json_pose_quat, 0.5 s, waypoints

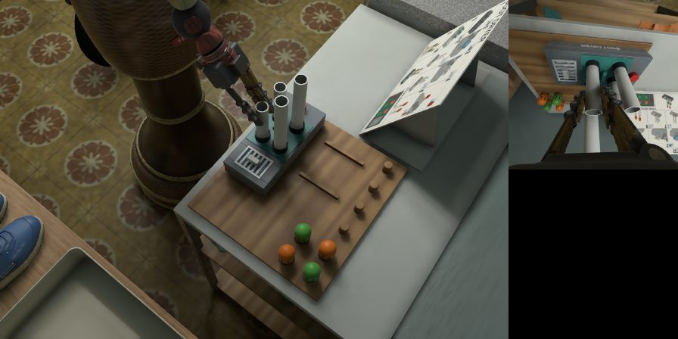R 558 -12 168, 53 20 -83, -35 94 0, 30. Camera 1053 -411 1067, -38 28 -88, 64 76 -3
{"arm": {"position": [0.558, -0.012, 0.168], "rotation": [0.291, -0.168, 0.940, 0.054], "gripper": 0.030}}

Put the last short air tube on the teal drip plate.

{"arm": {"position": [0.558, -0.012, 0.162], "rotation": [0.290, -0.167, 0.941, 0.056], "gripper": 0.046}}
